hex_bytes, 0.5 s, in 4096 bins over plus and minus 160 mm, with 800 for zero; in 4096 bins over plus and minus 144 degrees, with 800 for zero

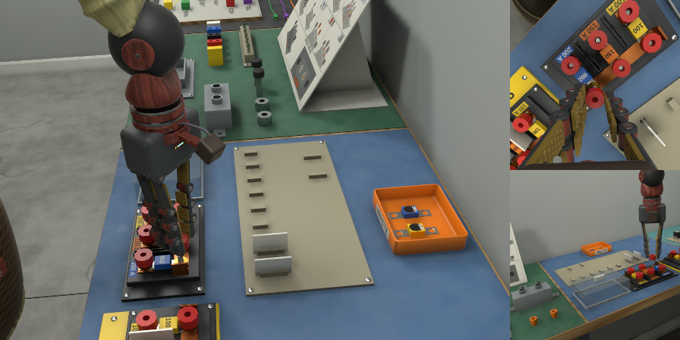R -128 502 574, 0 100 0, 57 0 82, 24. Camera 583, -2 57 82, 100 4 0

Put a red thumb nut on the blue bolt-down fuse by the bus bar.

81D7F68658017FF7CBDB3
